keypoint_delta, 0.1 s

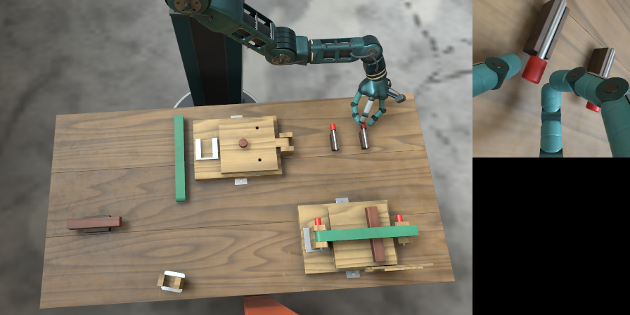R 403 1178 499, -21 73 -65, -95 -31 -4, 19, tips 0 -39 153, 6 4 150, -6 4 150. Base. Camera 1221, -1 95 30, 100 1 0

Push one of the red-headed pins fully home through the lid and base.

R498510495487496500515505501t500500500i494497497m506497497 B500500500
